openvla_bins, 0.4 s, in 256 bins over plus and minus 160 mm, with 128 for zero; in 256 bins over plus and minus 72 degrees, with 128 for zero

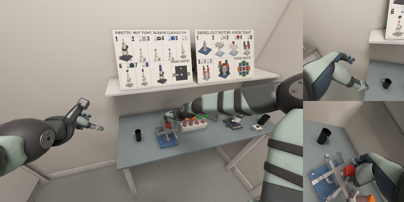R 103 141 605, 0 82 57, -51 -50 71, 33, tips 13 17 104, 20 63 105, 5 63 105, -8 34 55. L -207 77 358, 38 33 87, 81 33 -48, 72, tips 12 3 105, 20 -81 105, 5 -81 105, -8 -34 56. Base. Head -12 35. Camera 611, 0 -82 -58

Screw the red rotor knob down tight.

127 129 127 128 129 128 41 130 151 120 127 116 125 128 117 124 128 128 126 128 128 128 128 128 128 227 128 128 128 128 128 128 128 128 128 128 128 128 128 128 128 128 128
